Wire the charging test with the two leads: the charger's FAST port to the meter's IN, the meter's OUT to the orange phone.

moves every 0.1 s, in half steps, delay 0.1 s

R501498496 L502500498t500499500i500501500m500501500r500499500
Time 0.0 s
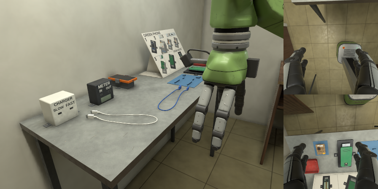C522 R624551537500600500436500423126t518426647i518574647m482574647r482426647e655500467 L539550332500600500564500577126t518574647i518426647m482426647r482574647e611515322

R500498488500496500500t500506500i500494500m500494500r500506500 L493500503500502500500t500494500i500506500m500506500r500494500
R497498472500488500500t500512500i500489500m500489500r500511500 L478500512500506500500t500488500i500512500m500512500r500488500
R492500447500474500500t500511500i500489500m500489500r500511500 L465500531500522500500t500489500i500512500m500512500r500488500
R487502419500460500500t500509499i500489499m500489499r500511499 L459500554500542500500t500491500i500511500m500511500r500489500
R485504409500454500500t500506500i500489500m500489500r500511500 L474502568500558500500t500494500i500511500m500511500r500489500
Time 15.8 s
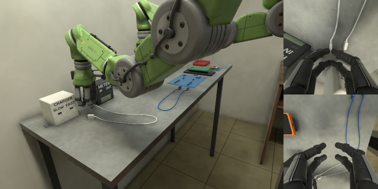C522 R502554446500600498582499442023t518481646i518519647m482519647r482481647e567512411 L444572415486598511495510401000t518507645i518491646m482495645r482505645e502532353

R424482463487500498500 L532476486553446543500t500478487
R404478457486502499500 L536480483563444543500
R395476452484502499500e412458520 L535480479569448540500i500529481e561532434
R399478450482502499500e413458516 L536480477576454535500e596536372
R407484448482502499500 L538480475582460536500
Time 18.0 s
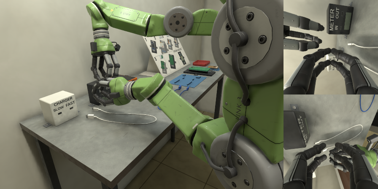C522 R464550422505596471580479444023t518481646i518519647m482519647r482481647e534503417 L459559408420521556517598488000t518506646i518496646m482495646r482505646e540548302

Lt500493497i500512494m500511495r500489495
Lt500499500i500504499m500503499r500497499
R502500500500498500500t500501500i500499500m500499500r500501500 Lt500500499i500503499m500502499r500498499
R500502500501488504500t500503499i500495498m500495498r500505498 L503498495498500500500t500503499i500498499m500498499r500502499
R498508500504474509500t500501500i500499500m500499500r500501500 L504498491492502501500t500508500i500491500m500491500r500509500
R494516501507452515500t500503500i500495499m500495499r500505499 L505498483476506504500t500511501i500485501m500486501r500514501
R490520500508432519500t500499501i500502501m500502501r500498501 L504498477459510510500t500510501
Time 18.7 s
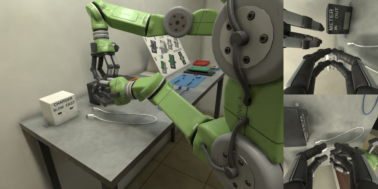C522 R463552422504596474588484456018t518482646i518517646m482517646r482483646e534503416 L459559406420523556516597483006t518512646i518491646m482490646r482510646e541547300

R487524498510420521500 L505500471439518513500t500505500i500492500
R487526498512416520500 L504500467425526514500m500498500r500502500
R487526494512414518500 L504498465419532515500
R486524492511412516500 L502498465419538515500
R488524492511412514500 L497498464421544513500r500499500
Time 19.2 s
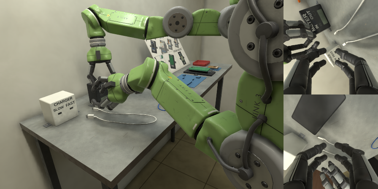C522 R460558422503599484597500523020t518482647i518518646m482518646r482482646e532503413 L460560399427545551498574433023t518520646i518481646m482480647r482520647e543546300

R490526490513412514500 L495494462423548510500
R490526488512414510500 L493492461427552510500
R492526487512420508500 L493492461430556507500
R494522489509438504500 L491492461432560505500
R499520492507456503500 L487488464433564502500
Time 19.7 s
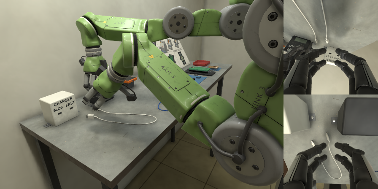C522 R456566419501600497550502587021t518482647i518518646m482518646r482482646e532503409 L459559388443572541454514412023t518520646i518480646m482480647r482519647e541545309

R499510496503476504500 L485486464439568499500
R502506498e502516498 L486488466442570497500
R502500500500500500500 L484488468446572494500e433484555
L480486469450574491500
L478488471455578486500r500501500
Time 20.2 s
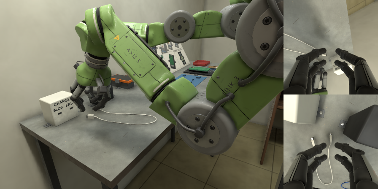C522 R455569418500600500530500595021t518482647i518518646m482518646r482482646e532506407 L456557378467591525410477463023t518520646i518480646m482480647r482519647e528542322

L479488475460578483500
L481490477466578482500
L484490481470574481500
L489494486479560484500
L494494489488542488500
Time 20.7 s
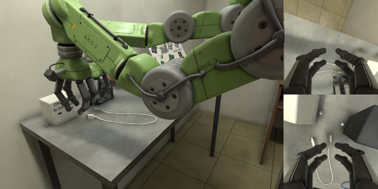C522 R455569418500600500531500595021t518482647i518518646m482518646r482482646e532506407 L451555371493600505409492540023t518520646i518480646m482480647r482520647e514526330

Re498502500 L499496494495522495500e491468504
L502498500498506498500
hold
hold
hold
